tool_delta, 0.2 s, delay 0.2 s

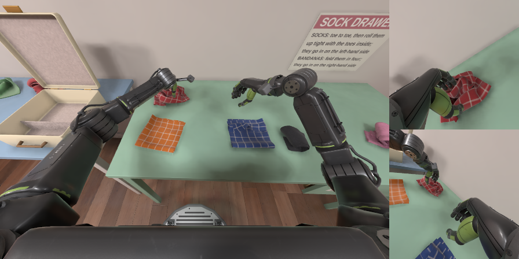R 187 365 446, -27 95 16, -42 -26 87, 30, tips 15 25 124, 21 69 125, 4 69 125, -13 69 122, -28 72 109. L -119 446 625, -4 97 25, 13 25 -96, 51, tips 15 -14 124, 21 -79 125, 4 -80 125, -13 -80 122, -28 -82 109. Base. Head 0 52. Camera 719, 0 79 61, 100 0 0

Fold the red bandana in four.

R500500500500500500501t500501500i500499500m500500500r500500500l501500500 L508509545499499499501t500500500i500500500r500500500l500500500
